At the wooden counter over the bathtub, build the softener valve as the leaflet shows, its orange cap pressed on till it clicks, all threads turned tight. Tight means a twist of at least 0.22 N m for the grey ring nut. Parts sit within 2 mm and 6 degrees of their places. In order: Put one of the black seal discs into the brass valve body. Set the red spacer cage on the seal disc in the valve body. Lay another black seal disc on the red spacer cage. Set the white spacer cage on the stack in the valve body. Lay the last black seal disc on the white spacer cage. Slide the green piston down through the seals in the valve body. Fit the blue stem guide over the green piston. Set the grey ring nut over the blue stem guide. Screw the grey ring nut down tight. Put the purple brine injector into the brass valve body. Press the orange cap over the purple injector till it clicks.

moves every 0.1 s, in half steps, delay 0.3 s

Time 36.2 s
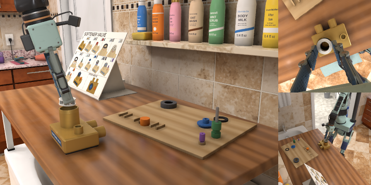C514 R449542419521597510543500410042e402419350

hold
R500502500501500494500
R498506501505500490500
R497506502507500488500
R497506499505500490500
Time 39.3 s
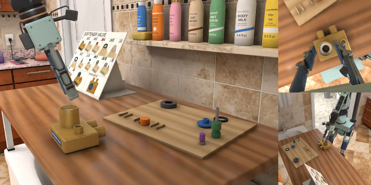C514 R456539421529595514544500410052e402419349

R603508524500498500500
R603510524
R602510522
R602512522502498499500
R601514523
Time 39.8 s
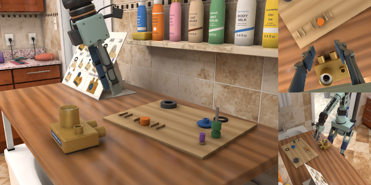C514 R483540427527595514546500411057e412425365

R602514525502498499500
R602516525
R601518523502498499500
R601518523
R601520523500498500500
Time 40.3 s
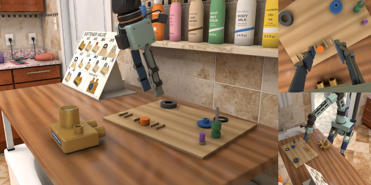C514 R510544433527595514547500412057e429436377

R599522524
R599526524501498497500
R598530523501498497500
R595536522502498499500
R588540522502498499500
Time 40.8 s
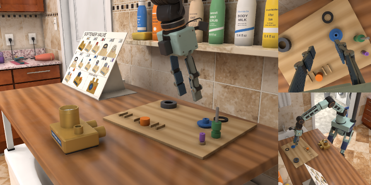C514 R538550439525596514548500412057e450454384

R565542516
R541538512
R519522507
hold
hold
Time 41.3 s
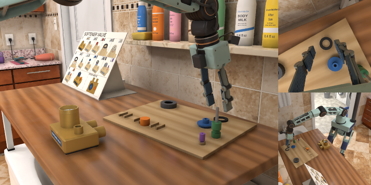C514 R557561443525596514549500413057e468480385

hold
R503510501500498500500
R504520500
R504528500
R500526500
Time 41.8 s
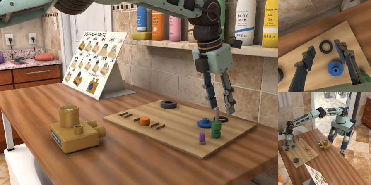C514 R558562444526596515550500413057e468482385

R500518500
R500512500
hold
hold
hold
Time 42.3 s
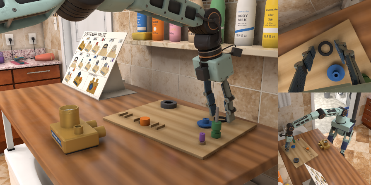C514 R558568444525596515550500413057e469484385

R500500500500500500479
hold
hold
hold
hold
hold
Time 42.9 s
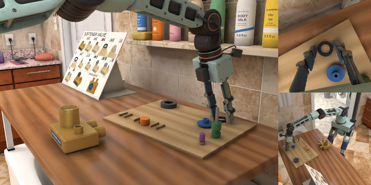C514 R558568444526596515550500413042e469484385

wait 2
R494480499
R483456496
R454438491
R424438482
R407446477e416386499
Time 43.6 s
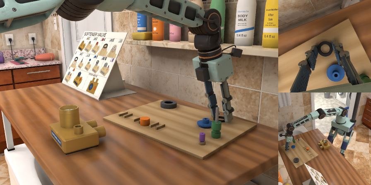C514 R558566444525596515550500413042e467479385

R400456474
R397466476
R397468476
R396472474
R396476474
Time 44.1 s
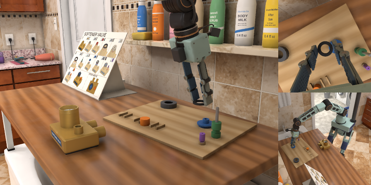C514 R536551439526595516550500414042e446450383

R394478475
R392480477
R394482475
R394484475499502503500
R395484477
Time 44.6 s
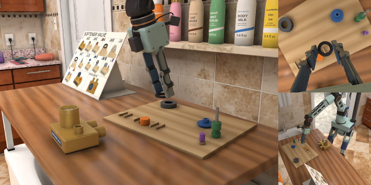C514 R507544432526595515550500414042e425433373

R392486477
R392488477497500502500
R392488477
R394490475
R398494475
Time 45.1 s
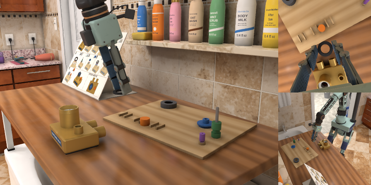C514 R478539426526595516550501413042e410422359

R416500480
R439504487
R470508493
R490508499
hold
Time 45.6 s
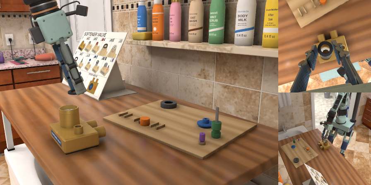C514 R452538420526595515550500413042e404418345

hold
hold
hold
R500510500
R500518500
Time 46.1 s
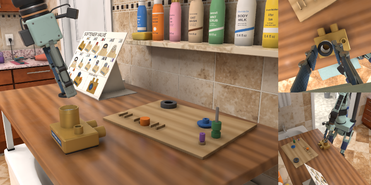C514 R450539420526596514550500413042e404418345

R501522502
R501522502
R500516500501500502500
R498510501
hold
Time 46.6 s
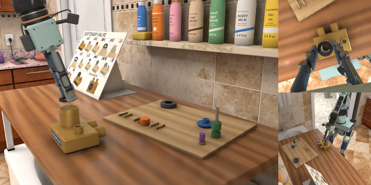C514 R450543420526596514550500413042e403419349

R500502500
hold
hold
R500506500
R503514501499500498500
R503514501
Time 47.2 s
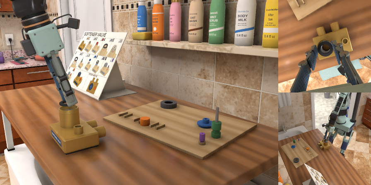C514 R450545420525596515550501413042e403419350

R500510500
hold
R500502500
hold
hold
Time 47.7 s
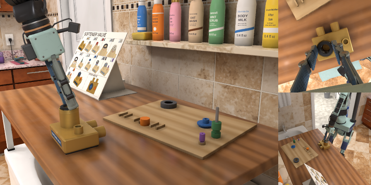C514 R450547420526596514550500413042e402420352

R500502500500500500510
hold
hold
hold
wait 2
R500476500499500503500
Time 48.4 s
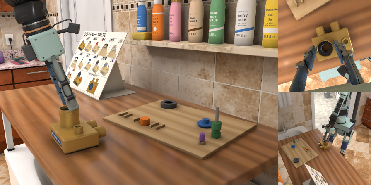C514 R450548420526596514550500413052e402420353

R506456498
R540456496499500506500
R575470495495500508500
R599482496495500508500
R606490494494500506474
R607498493494500506500e533522555
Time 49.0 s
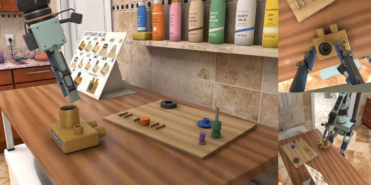C514 R456540419522597513550500413052e406419349

R607500493497500507500e541526557
R607502493497500507500e550528551
R609502492496500505500
R606504494496500505500
R606504494496500505500
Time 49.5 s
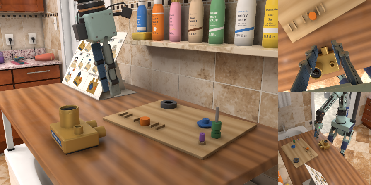C514 R484538417515599509550501413028e417425363

R606506491496500505500
R606508491497500507500
R606510494497500507500
R606510494496500505500
R603514493496500505500
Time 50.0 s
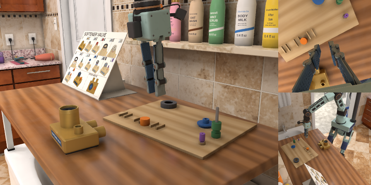C514 R513540415508600504550500413026e437438374

R600516493496500505500
R581518496498500504500
R554520499499500503500
R528512499
hold
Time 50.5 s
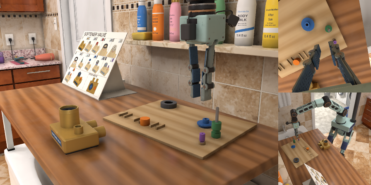C514 R540544413501600500550500413026e462459377

hold
hold
R503514501
R504528500
R503536501
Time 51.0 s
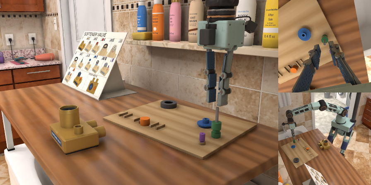C514 R545546413500600500550500413026e465463377

R501532502
R500524500
R500514500
hold
hold
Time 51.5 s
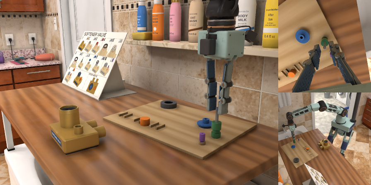C514 R546553413500600500550500413026e466466378

hold
R500500500500500500474
hold
hold
hold
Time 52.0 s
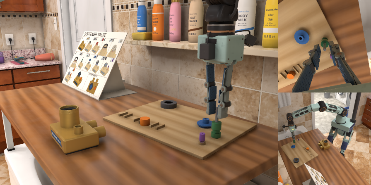C514 R545554413500600500550500413024e466466378

hold
hold
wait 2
R497478499
R488452500
R463432502
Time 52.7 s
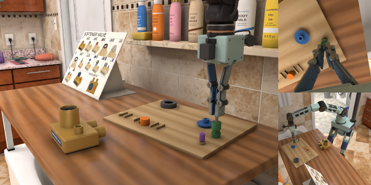C514 R546554413500600500550500413007e466466378

R438426504
R416434506
R403448508e416428499
R397462507
R393468507
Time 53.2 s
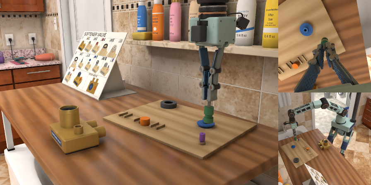C514 R534538414501600501550500413007e454451376

R390476506
R391480508
R391484508
R390488506
R388492508499500503500
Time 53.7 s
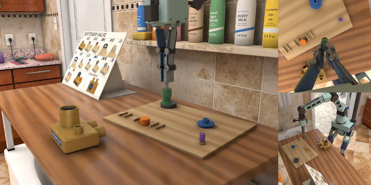C514 R508531416501600500550500413007e432434371

R389494509
R389496509
R388498508
R391502508
R396506508
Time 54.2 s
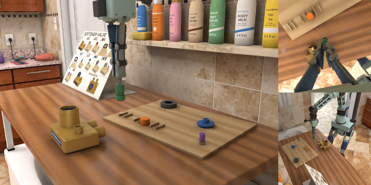C514 R478528418501600500550500413007e416424360

R418508505
R440510503
R471510502
R491510501
hold
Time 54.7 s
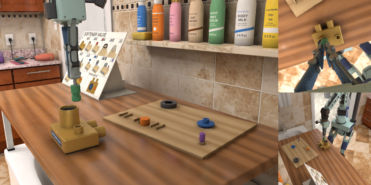C514 R452529420501600500550499413007e409420352

R500502500
hold
hold
R500504500
R500510500
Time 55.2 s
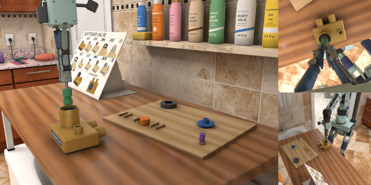C514 R450531420500600500550500413007e409420353

R500514500501502502500
R500514500
R502518499500500500500
R500524500
R500528500e494506520
R500530500
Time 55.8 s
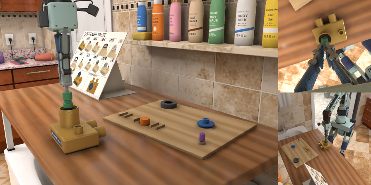C514 R450534420500600500549500413007e409421355

R500528500
R502526499
R500520500
R498516501
R500512500
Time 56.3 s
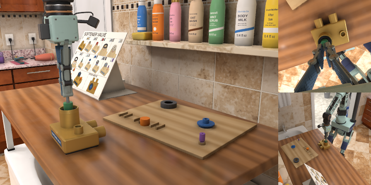C514 R450542420500600500549500413007e409423359

R500508500
hold
R500500500
hold
hold
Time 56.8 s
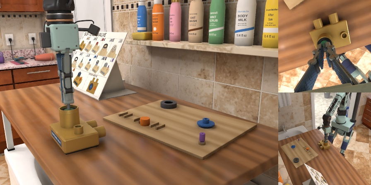C514 R450546420500600500549500413007e409423361

hold
R500500500500500500517
hold
hold
hold
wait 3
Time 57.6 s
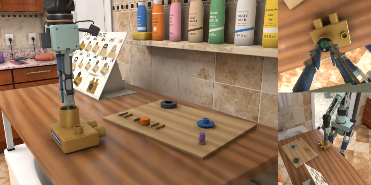C514 R450546420500600500549500413024e409423361

hold
R500478500
R504456500
R525448503502500499500
R552454507501500497500
R578472510
R596490512501500497510
R604502514
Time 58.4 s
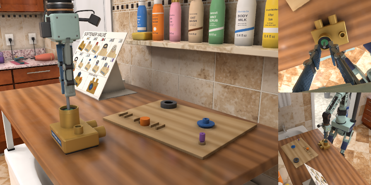C514 R453537420501600501549500413024e410422358

R604506514
R603510512502500496500
R604512514
R601512513502500496500
R601516513
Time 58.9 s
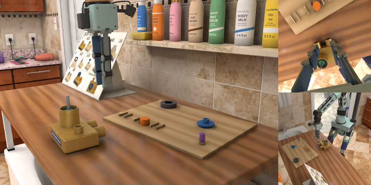C514 R479535424502600501549500413034e421429369

R603518512502500496500
R601520513502500496500
R600522514502500496500
R600526514502500496500
R600530512502500496500
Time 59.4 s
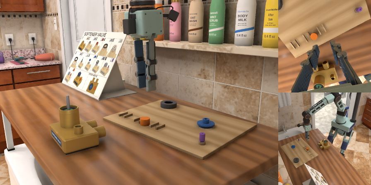C514 R507540427504600502549500413034e438442379

R596534512
R591544513
R581552512
R556552509
R530544507
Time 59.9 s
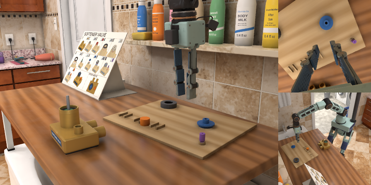C514 R533548430505600503549500413034e458462384

R512526504
hold
hold
hold
hold
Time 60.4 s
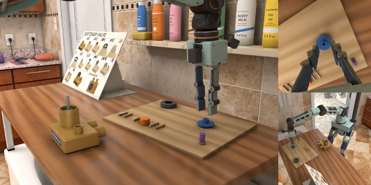C514 R544559431505600503549500413034e466475384

R499512503501500497500
R498524504
R498530504
R500530500
R502522499
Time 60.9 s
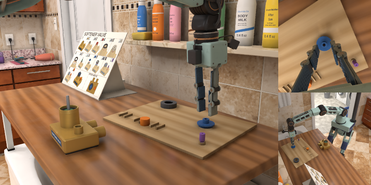C514 R544560432506600504549500413034e465474384

R500514500
R500506500
hold
hold
hold
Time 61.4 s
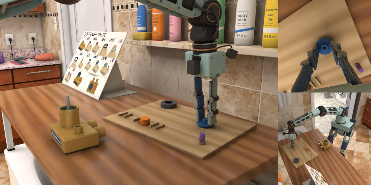C514 R544566432507600504549500413034e466476385

R500500500500500500478
hold
hold
hold
hold
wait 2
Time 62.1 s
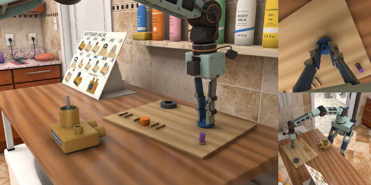C514 R544566432507600504549500413018e466476385

hold
R494478499
R484454498
R458434494e454434503
R432432491
R414436489
R405446485
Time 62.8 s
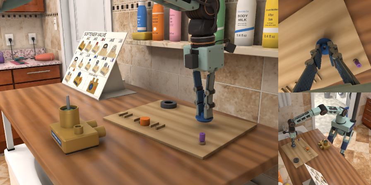C514 R540558431507600504549500413018e461468385

R400456486
R399460487
R396464486
R394466487
R394470487
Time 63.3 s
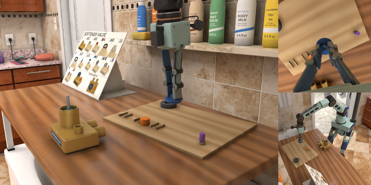C514 R515544428508600504549500413018e439444380

R396474486
R393478485499500503500
R393478485
R393482485
R391484487
